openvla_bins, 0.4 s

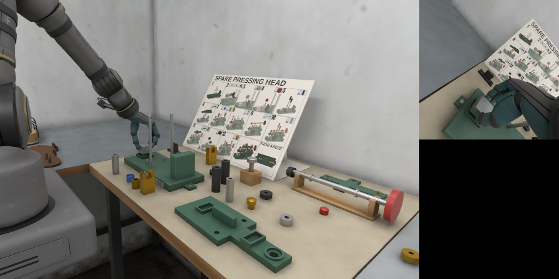R -199 16 859, -3 97 25, 76 -14 64, 26, tips 14 21 105, 18 59 105, 3 59 105. Base. Camera 1117, 3 -97 -25

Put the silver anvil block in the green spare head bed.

129 131 128 132 125 133 35 128 128 128 128 128 128 128 128 128 128 128 128
